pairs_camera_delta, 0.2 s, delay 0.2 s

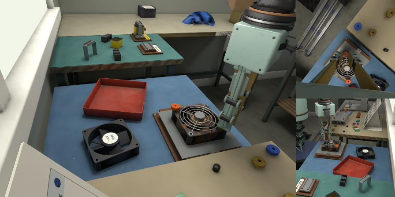R 210 52 509, -6 82 57, -67 39 -63, 23. Camera 413, 6 -82 -57

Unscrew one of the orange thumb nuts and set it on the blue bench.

position x=+1 y=+0 z=-1 rotation rx=-1.0 ry=+11.6 rz=+7.7 grip=+15
